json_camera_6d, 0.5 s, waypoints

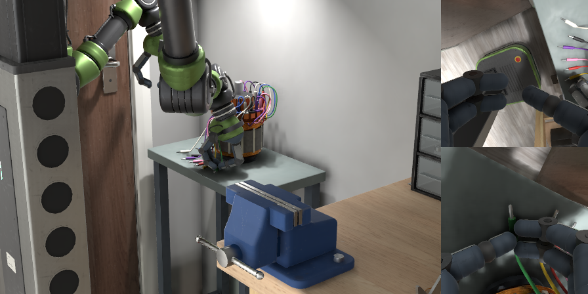R -6 57 1931, -19 89 41, -90 -32 29, 0, tips 0 -7 129, 12 8 132, -12 6 131. L -175 -155 1927, -18 94 28, 97 13 18, 13, tips 0 16 130, 12 -14 131, -12 -14 131. Base. Camera 672, -1 -95 -32
{"right": {"position": [-0.006, 0.057, 1.931], "rotation": [-0.391, 0.313, -0.866, -0.901, -0.324, 0.289], "gripper": 0.000, "thumb": [0.000, -0.007, 0.129], "index": [0.012, 0.008, 0.132], "middle": [-0.012, 0.006, 0.131]}, "left": {"position": [-0.175, -0.155, 1.927], "rotation": [-0.131, -0.301, 0.945, 0.975, 0.135, 0.178], "gripper": 0.013, "thumb": [0.000, 0.016, 0.130], "index": [0.012, -0.014, 0.131], "middle": [-0.012, -0.014, 0.131]}, "base": [0.000, 0.000, 0.000]}

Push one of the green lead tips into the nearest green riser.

{"right": {"position": [-0.006, 0.045, 1.927], "rotation": [-0.390, 0.313, -0.866, -0.901, -0.324, 0.289], "gripper": 0.000, "thumb": [0.000, 0.001, 0.124], "index": [0.012, -0.002, 0.126], "middle": [-0.012, -0.001, 0.127]}, "left": {"position": [-0.175, -0.155, 1.927], "rotation": [-0.131, -0.301, 0.945, 0.975, 0.134, 0.178], "gripper": 0.013, "thumb": [0.000, 0.016, 0.130], "index": [0.012, -0.015, 0.131], "middle": [-0.012, -0.015, 0.131]}, "base": [0.000, 0.000, 0.000]}
